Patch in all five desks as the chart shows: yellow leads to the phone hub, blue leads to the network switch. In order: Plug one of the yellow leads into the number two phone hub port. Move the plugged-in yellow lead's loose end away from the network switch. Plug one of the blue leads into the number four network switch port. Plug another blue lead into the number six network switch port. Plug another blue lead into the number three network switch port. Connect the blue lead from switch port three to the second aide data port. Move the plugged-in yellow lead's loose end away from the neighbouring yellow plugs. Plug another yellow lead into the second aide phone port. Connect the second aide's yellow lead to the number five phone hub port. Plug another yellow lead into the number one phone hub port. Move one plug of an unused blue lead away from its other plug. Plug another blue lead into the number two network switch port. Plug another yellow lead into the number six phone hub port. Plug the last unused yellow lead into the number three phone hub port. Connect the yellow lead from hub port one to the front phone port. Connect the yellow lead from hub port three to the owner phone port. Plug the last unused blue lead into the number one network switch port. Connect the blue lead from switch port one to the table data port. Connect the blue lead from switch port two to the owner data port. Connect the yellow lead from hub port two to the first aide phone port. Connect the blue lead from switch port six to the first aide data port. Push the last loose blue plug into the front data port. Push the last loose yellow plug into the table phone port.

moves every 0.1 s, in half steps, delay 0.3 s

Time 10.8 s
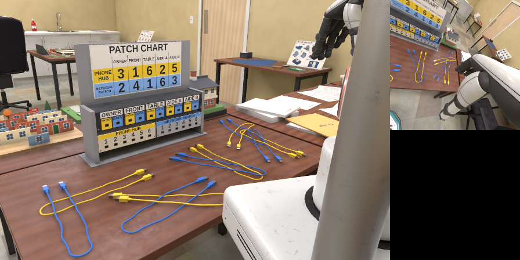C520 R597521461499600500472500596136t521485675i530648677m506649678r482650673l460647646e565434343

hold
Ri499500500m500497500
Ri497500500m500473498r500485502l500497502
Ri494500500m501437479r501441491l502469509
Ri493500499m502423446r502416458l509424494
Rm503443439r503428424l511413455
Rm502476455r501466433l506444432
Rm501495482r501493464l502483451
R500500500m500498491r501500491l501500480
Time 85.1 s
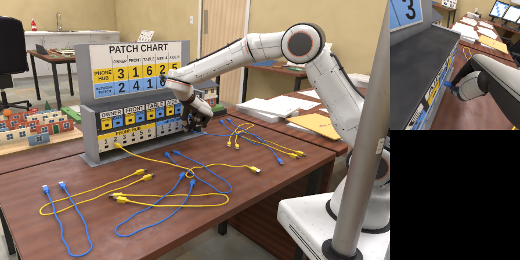C520 R497607546476593529578500563000t521556675i523579678m509564592r486560583l469558575e574513457

R500464494t500486501r500500503l500500502
R514456477t500496500i500504500m500501503r500499504l501500502
R539454460498502500500t500501500i500499500m499501502r500499504l501500502
R572464458499504498500t500502500l501500502
R599480465497506497500i500498500r500500501
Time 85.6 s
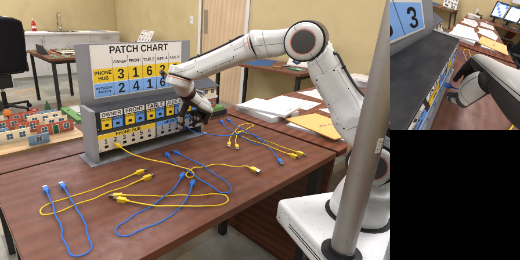C520 R497601544476593529577501564025t521534677i521599678m509561605r486558592l469556582e577510455

R613494477497508497500
R616500488495508497500
R618504496495510495500
R619506503495510495500
R609508525495510495500
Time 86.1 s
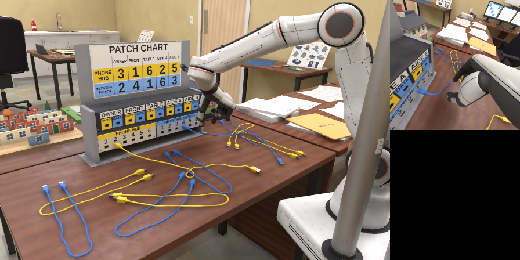C520 R523596536478594528580501560022t522536677i522597678m509562606r486557594l470556584e596499447

R596508553493510494500
R558508582493512494500
R521508606496512493500
R497510619496510493500
R485508620497510495500
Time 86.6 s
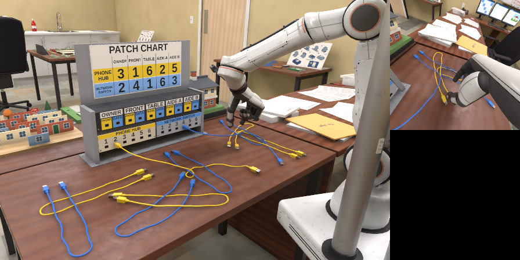C520 R549598549484596524586502551022t521536677i522597678m509562606r486557594l470556584e604497447

R478506620499510498500
R478508620499510498500
R482508613499508498500
R481506609499506498500
R484508597500504498500
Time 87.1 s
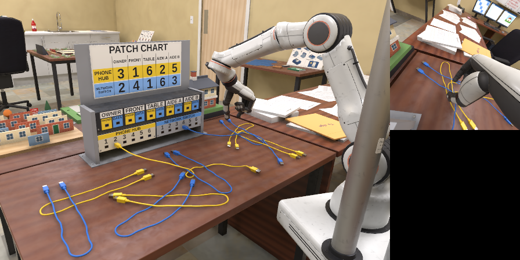C520 R545601581490598520590501543022t521536677i522597678m509562606r486557594l470556584e588510471

R487512587502504500500
R487514579502504500500
R490524564
R493540546502502500500
R496542526
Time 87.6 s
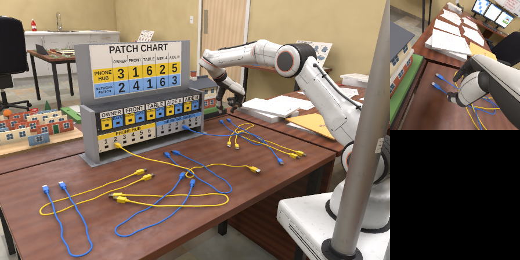C520 R540604605493598518592500539022t521536677i522597678m509562606r486557594l470556584e578533491

R500534510
R502516500
hold
hold
hold
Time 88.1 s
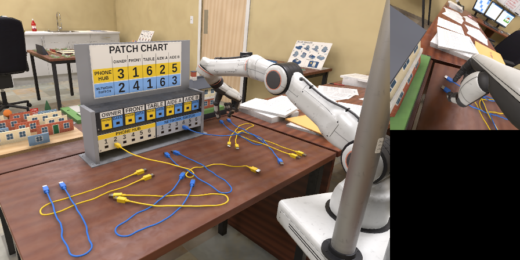C520 R540612610493598518592500538022t521536677i522597678m509562606r486557594l470556584e575544497

hold
R500500500t500504500i500496500
R500504500t500502500i500499500m500500499r500500499
R498508501500502500500m501500500r499500500
R498508501t500501500i500499500m501500500r499500500
R498508501500502500500m500500499r500500499
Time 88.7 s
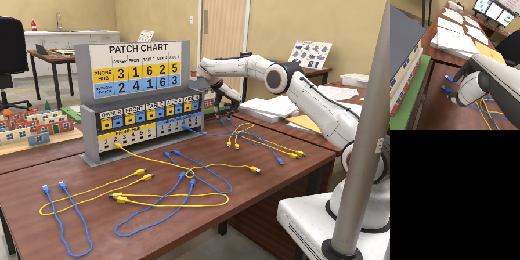C520 R539613610493598519592500538019t522538677i522596678m509562605r486557593l470556584e575544497

R498506501t500502500i500497500m499500500r501500500
R500506500i500499500m499500499
R502506499i499499500m500500501r500500501
R502508499t499501500i499499500m500501500r499500500
R502508500m500500501
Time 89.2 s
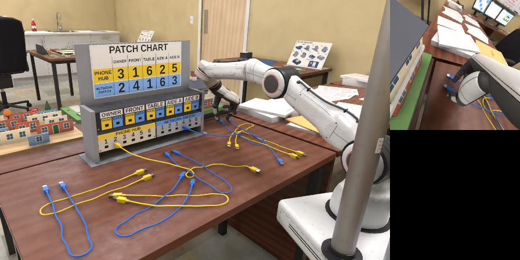C520 R538615611493598519593500537017t522540677i522594678m509562605r486557593l470556584e574548498

R502508499i500498500
R502508499
R500506498
R502498499
hold
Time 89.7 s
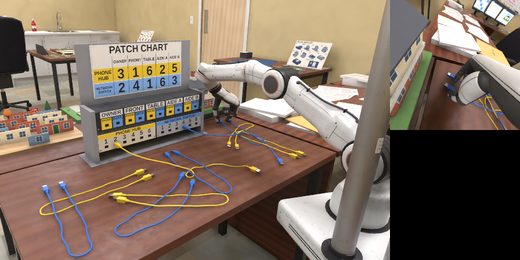C520 R538618611493598519593499537015t521541677i522592678m509562605r485557594l470556584e574548498

Ri499501500
hold
hold
Ri501500500m499500500
hold
R500500498
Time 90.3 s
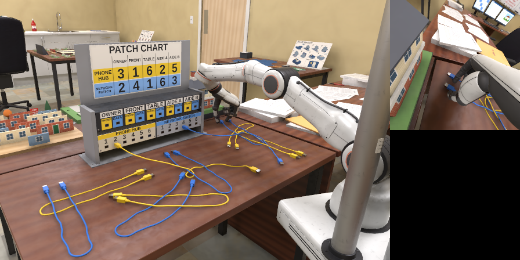C520 R538618611493598519593500537015t521541677i522593678m508562605r485557594l470556584e574548498

R500502498
R500504498
R502504499
R502506499
R502508499t501499500
R502498499m499500500
hold
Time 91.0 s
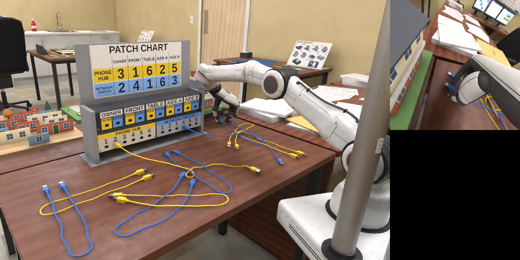C520 R538618611493598519593500537015t521541677i523593678m508562605r485557594l470556584e574548498

hold
Rm499500500
Ri501500500
Rm498500500
R502500499t499505500i501495500m499500500
R502502499i501496500
R502504499i501496500
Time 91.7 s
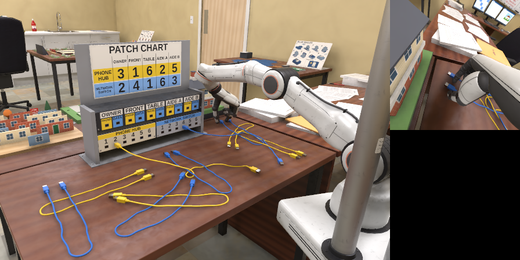C520 R538618611493598519593500537015t522540677i524592678m506562606r485557594l470556584e574549498

Rt500505500i501495500m499500500
Rt500506500i501495500
Ri501495500
R504506499500502500500t500507499i501495499
R504508499500506500500t500507499i501495500
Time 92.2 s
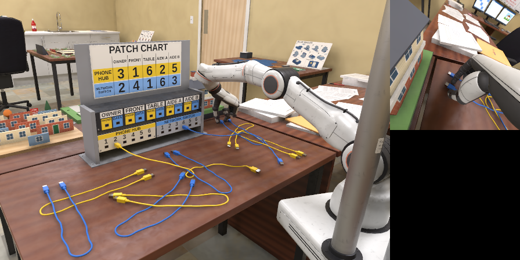C520 R538618611492598519593500537008t522545677i526586679m505562605r485557594l470556584e574548498

R504510499500506498500t500507499i500496500
R504512499t500505499i499499499
R504514499t501509497i499494497m501500497r500500497l500500498
Rt501514495i500489495m502499495r500500496l501500496
R506514500t501515495i500488495m502500495r500500496l501501496
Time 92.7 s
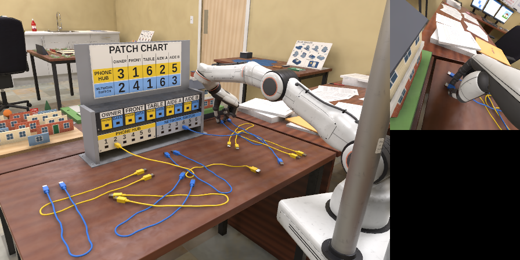C520 R538618611493598519594500534002t521548677i527581679m505562605r485557594l470556584e573550499

Ri500489496m501500495r500500496l501501496
Rm501500496r500501496l501501497
Rt502514496i500490497m501500496r500501496l501501497
Rm501500496r500501496l500501497
Ri500489496m501500496r500501496l500501497
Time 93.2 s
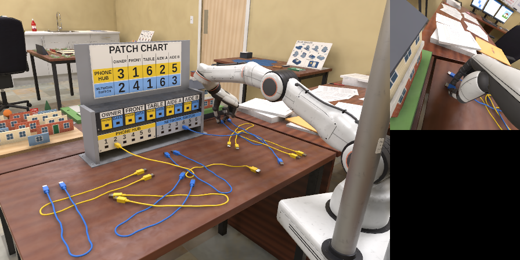C520 R538619611492598519594501534000t521550676i525580677m508562598r486557587l470557578e573551499

R506510500t503518494i501484494m501500496r500501496l500501497
R506500500t504531489i503472488m501501497
R506488500t505538484i506466483m500501497r500502498l500500498
R504474499i505465483m500501497l500500499
R502466499t507529489i502471487m500501497r499502498l500501498
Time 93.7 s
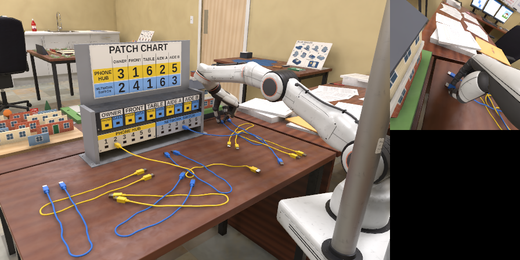C520 R538619611493598519594500534000t519551676i527580678m509562592r486558582l469559574e573551499

R500478498t509522493i503478491m500501497r499501497l500501498
Rt509516495i503484494m500501497r499501497l500501498
Rm500501499r500502498
Ri503484494r500501500l501500500
hold
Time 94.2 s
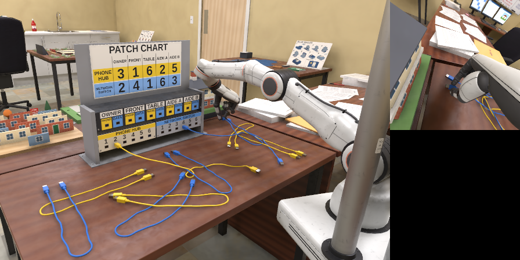C520 R538614611494598519594500534000t519551676i523580677m509564588r485560578l468560571e573550499

Rt504517495m500500501
R502496499
hold
hold
hold
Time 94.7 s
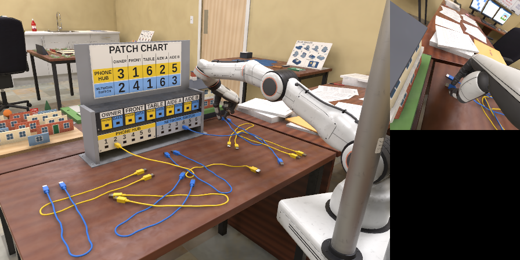C520 R538614611494598519594500534001t520550676i523580677m509564588r486561579l469560571e573550499

R504484491
R509472482
R515468465t504520494i503482494l501500501
R519476449500498500500t503518494i502484494
R522478435498496500500t504523492i503478491
R528480427498494500500t505526491i504474489
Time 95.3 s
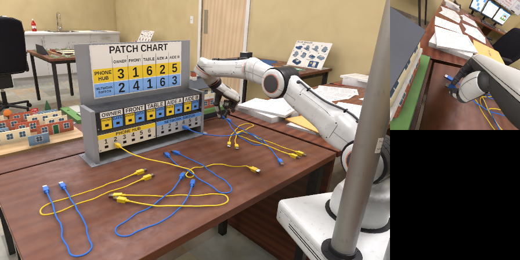C520 R540610607494598519594499534001t519550676i524580677m509564589r486561579l469560572e575542495

R532482419498494500500t506531488i505470486
R535480408498492500500t507535486i505467484
R538478396498490500500t508537484i503465482
R542476391498488500500
R542476389498488500500t512537485
